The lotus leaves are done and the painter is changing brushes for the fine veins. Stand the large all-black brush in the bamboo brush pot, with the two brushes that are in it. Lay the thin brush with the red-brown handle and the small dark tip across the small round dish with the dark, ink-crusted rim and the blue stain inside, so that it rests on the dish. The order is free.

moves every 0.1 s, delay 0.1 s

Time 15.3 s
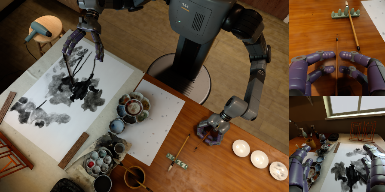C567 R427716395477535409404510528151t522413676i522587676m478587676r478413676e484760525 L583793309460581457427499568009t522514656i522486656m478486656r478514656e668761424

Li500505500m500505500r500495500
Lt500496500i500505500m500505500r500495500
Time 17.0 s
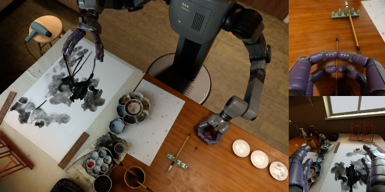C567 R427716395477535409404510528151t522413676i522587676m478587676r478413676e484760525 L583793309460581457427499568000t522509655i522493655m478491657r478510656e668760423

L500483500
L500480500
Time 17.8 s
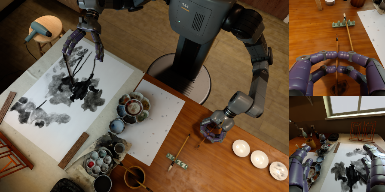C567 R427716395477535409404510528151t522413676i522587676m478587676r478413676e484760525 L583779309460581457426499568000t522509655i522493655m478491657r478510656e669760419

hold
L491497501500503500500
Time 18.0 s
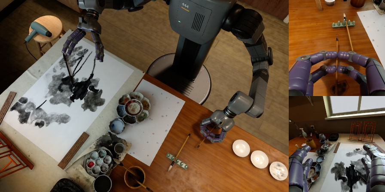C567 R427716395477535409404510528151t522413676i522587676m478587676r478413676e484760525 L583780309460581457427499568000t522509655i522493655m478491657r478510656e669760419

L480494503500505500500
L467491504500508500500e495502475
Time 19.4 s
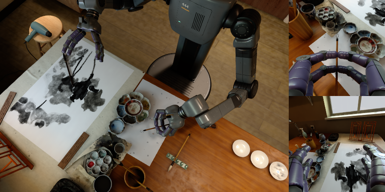C567 R427716395477535409405510528151t522413676i522587676m478587676r478413676e484760525 L512765319443581489481500598000t522509655i522493655m478491657r478510657e633762369

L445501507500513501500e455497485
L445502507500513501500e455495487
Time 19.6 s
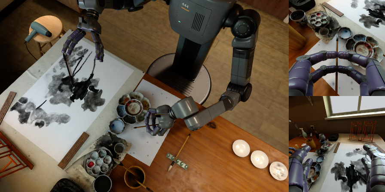C567 R427716395477535409405510528151t522413676i522587676m478587676r478413676e484760525 L500765321442582494490500600000t522509655i522493655m478491657r478510657e623761366

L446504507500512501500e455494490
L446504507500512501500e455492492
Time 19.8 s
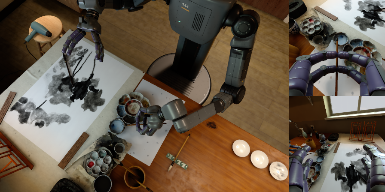C567 R427716395477535409405510528151t522413676i522587676m478587676r478413676e484760525 L489766323442582500500500600000t522509655i522493655m478491657r478510657e613760363

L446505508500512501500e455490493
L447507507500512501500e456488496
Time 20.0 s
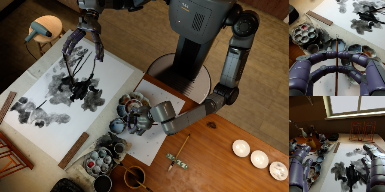C567 R427716395477535409405510528151t522413676i522587676m478587676r478413676e484760525 L477767324443582506509500600000t522509655i522493655m478491657r478510657e603757361

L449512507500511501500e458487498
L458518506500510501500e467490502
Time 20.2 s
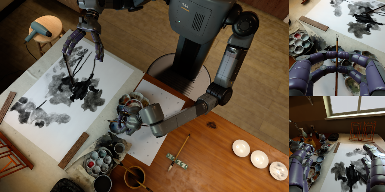C567 R426716395477535409405510528151t522413676i522587676m478587676r478413676e484760525 L466770326443582511518499598000t522509655i522493655m478491657r478510657e593754360

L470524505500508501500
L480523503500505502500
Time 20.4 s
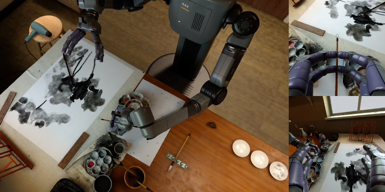C567 R426716395477535409405510528151t522413676i522587676m478587676r478413676e484760525 L459775327444582515525499597000t522509655i522493655m478491657r478510657e588752361

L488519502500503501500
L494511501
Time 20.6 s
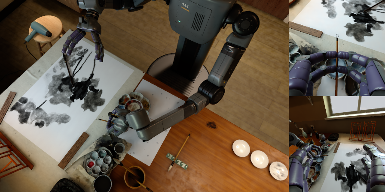C567 R427716395477535409404510528151t522413676i522587676m478587676r478413676e484760525 L456779327444582516527499596000t522509655i522493655m478491657r478510657e586752361

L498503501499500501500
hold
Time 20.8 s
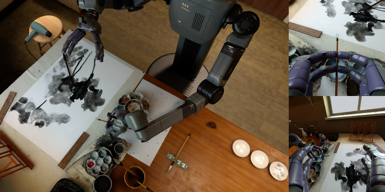C567 R426716395477535409404510528151t522413676i522587676m478587676r478413676e484760525 L455780328444581516527500596000t522509655i522493655m478491657r478510657e586752361

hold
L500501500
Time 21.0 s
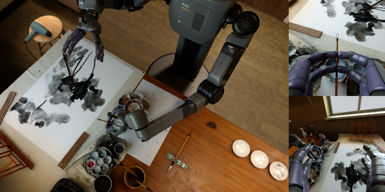C567 R427716395477535409404510528151t522413676i522587676m478587676r478413676e484760525 L456780328444581516527500596000t522509655i522493655m478491657r478510657e586752362

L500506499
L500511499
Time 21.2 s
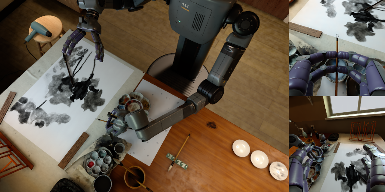C567 R426716395477535409404510528151t522413676i522587676m478587676r478413676e484760525 L455781327444581516527500596000t522509655i522493655m478491657r478510657e586752362

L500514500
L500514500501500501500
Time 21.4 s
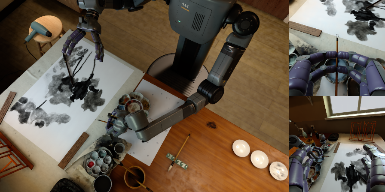C567 R427716395477535409404510528151t522413676i522587676m478587676r478413676e484760525 L455784327444581516527500596000t522509655i522493655m478491657r478510657e586753362

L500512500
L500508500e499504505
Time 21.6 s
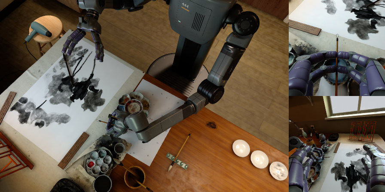C567 R427716395477535409404510528151t522413676i522587676m478587676r478413676e484760525 L455787327443581516527500596000t522509655i522493655m478491657r478510657e587753363

L500504500t500501500i500498499m500501498r500499498
Lt500506500i500493500m500495499r500504499
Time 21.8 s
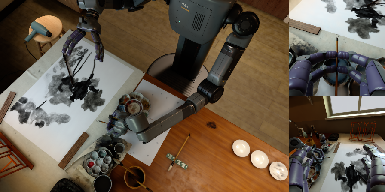C567 R427716395477535409404510528151t522413676i522587676m478587676r478413676e484760525 L455787327443580517527499596000t522510655i522493655m478491656r478510656e586754364

Lt500508502i500490501m500492500r500508500
Lt500507501m500492501
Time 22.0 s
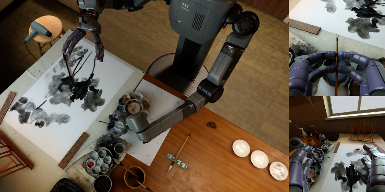C567 R426716395477535409404510528151t522413676i522587676m478587676r478413676e484760525 L455788327443581516527500596008t522515656i522487655m478487656r478513655e586754364

hold
L500499500i500498500m500498500
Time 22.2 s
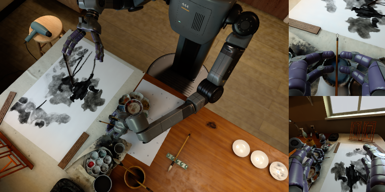C567 R427716395477535409404510528151t522413676i522587676m478587676r478413676e484760525 L455788327443581516527500596016t522518656i522483656m478482656r478517656e586754364

hold
Li500499500
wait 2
R498502502500502496500t500508500i500492500m500492500r500508500 L502489500t500502500i500497500m500497500r500503500
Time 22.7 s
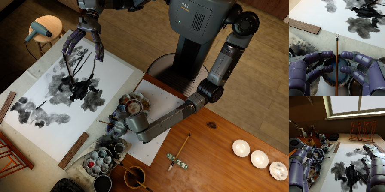C567 R427716395477535409404510528151t522413676i522587676m478587676r478413676e484760525 L455788327443581516527500596017t522518656i522482656m478482656r478518656e586754364

R495506503501505492500t500512500i500488500m500488500r500512500 L505476499
R491509505501509488500t500511500i500489500m500489500r500511500 L513461497
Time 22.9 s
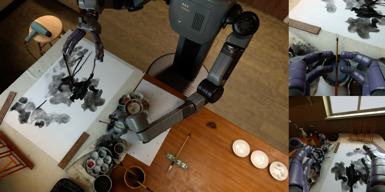C567 R426717395477536410406514530145t522418676i522582676m478582676r478418676e484760525 L456784327443581516527500596019t522519656i522481656m478481656r478519656e587753362

R489512507501511484500t500508499i500490499m500490499r500510499 L520450497e509494489
R488514508502512483500t500505500i500489500m500489500r500511500 L529448495500499500500e513495489
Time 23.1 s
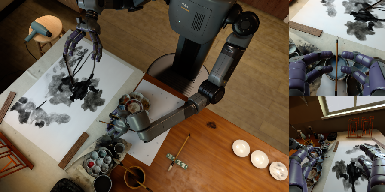C567 R423719396474540412410523537130t522425676i522575676m478575676r478425676e484760524 L459775326443581516527500596022t522520656i522479656m478479656r478520656e589752360

R488514508502512483500t500505500i500489500m500489500r500511500 L535453492500498500500t500503500i500497500m500497500r500503500e518496489
R487514508502512482500t500506500i500488500m500488500r500512500 L543462488501496499500t500512502i500489500m500489500r500511500e525499490
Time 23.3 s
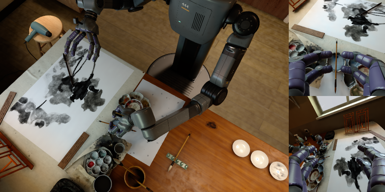C567 R421723398472544415417534545119t522429676i522567676m478567676r478433676e484760524 L466764325442580515526501597022t522520656i522479656m478479656r478521656e594751358

R487514507502512482500t500508500i500489500m500489500r500511500 L549470484501494499500e530502492
R487513507502512482500t500508500i500489500m500489500r500511500 L552479481501492500500t500508501e535504496
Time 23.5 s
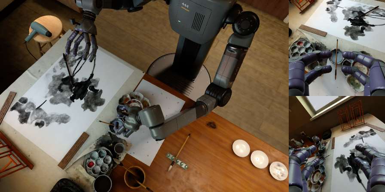C567 R418726400471549418428544553108t522433676i522560676m478560676r478440676e482760523 L476756322442581513522500598036t522528658i522473656m478473656r478527656e600752356

R488513507502512482500t500509500i500488500m500488500r500512500 L554483480501491500500t500502499e537504498
R487514508502512483500t500509500i500488497m500488497r500512497 L555486480501490499500e538503500
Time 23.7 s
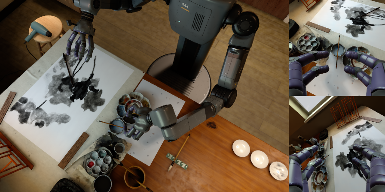C567 R415729402470554421439553559096t522438676i522554676m478554676r478446676e480760522 L487752318441580509515500599044t522532658i522469656m478469656r478531656e609753356

R487514508502512483500t500509500i500488491m500488491r500512491 L555486480500490499500t500500499e537501501
R486514508502512482500t500509500i500487483m500487483r500513483 L555487479500490499500t500500499e537500502
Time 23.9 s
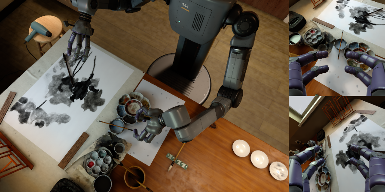C567 R412733404471559425452560565081t522444676i522545674m478545674r478455674e479760521 L499748313441580504508500600045t522532657i522468656m478468656r478531656e617753356

R487513507502512482500t500510498i500489484m500489484r500511484 L555487479501490499500e536499503
R487513507502512483500t500512490i500490489m500490489r500510489 L555487479501490500500e535498504
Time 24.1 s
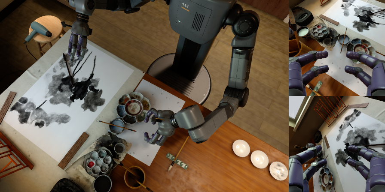C567 R409736405473564428467565569066t522450676i522536663m478536663r478464663e477759519 L511746309440580500500500600045t522532656i522468656m478468656r478532656e625753357

R486514508502512483500t500512485i500490496m500490496r500510496 L555486479500489500500e534497505
R486515508502511482500t500512484i500490499m500490499r500510499 L555486479500489499500e532496505
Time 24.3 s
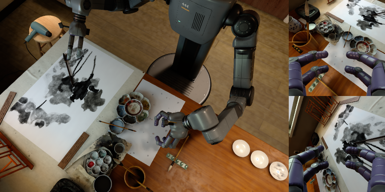C567 R406739407475568431482567572052t522459670i522530656m478530656r478470656e475759518 L523743304440580495492500600045t522532656i522468656m478468656r478532656e632753358

R486515508502511482500t500510490i500495500m500495500r500505500 L555486479500490499500e529495505
R485515508502512482500t500508495i500495500m500495500r500505500 L555487479501490499500e528495506
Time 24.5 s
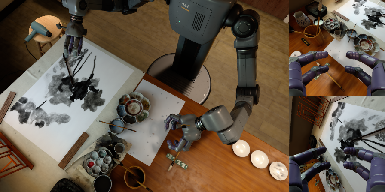C567 R403743409479572434498567574038t522467659i522524656m478524656r478476656e473758516 L535739299441580490484501599045t522532656i522468656m478468656r478532656e639752359

R485515508502512483500t500506499i500496500m500496500r500504500 L554487479501490499500e526494506
R485515508502511484500t500505500 L552487480500490500500e532488505
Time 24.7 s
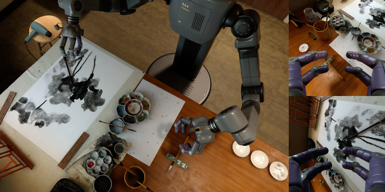C567 R400746411483575436514566574031t522472656i522522656m478522656r478478656e471758515 L546736295442580486476500597045t522532656i522468656m478468656r478532656e645751361

R485515508502511485500t500506500 L548489482500491500500e536484505
R487514508502510485500t500503499i500498499m500498499r500502499 L539490486500493499500
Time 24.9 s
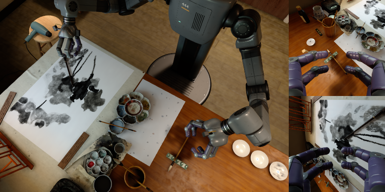C567 R397750413488578438528562573025t522475657i522520656m478520656r478480656e469757513 L558734290443580482470500595045t522532656i522468656m478468656r478532656e653748362

R487514508502510485500t500506497i500492496m500492496r500508496 L528492489500494499500
R484516509502511484500t500501499i500499499m500499499r500501499 L517496493
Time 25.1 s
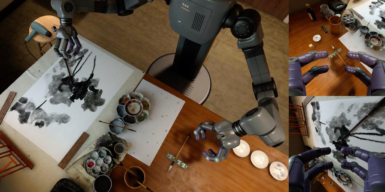C567 R394752415492580440540557571021t522478656i522519656m478519656r478481656e467756512 L565731287444580479465500594045t522532656i522468656m478468656r478532656e656746363

R482518510502513482500t500502501i500502501m500502501r500498501 L508499496501498500500
R480520511502515479500
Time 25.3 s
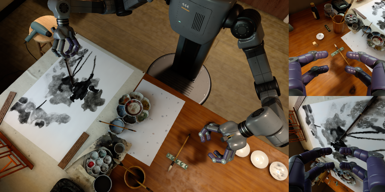C567 R391756417497581442554550568017t522480655i522516654m478516654r478484654e465756510 L568731286445580478463500593045t522532656i522468656m478468656r478532656e657746363

R478523512502516477500
R478524513502516477500e485488496
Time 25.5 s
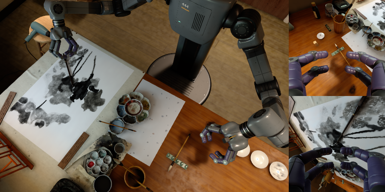C567 R387761419505582443569539561019t522480656i522519655m478519655r478481655e462754508 L569731286445580478462499593045t522532656i522468656m478468656r478532656e657746363

R479524512502515477500e485487497
R483528508502514480500
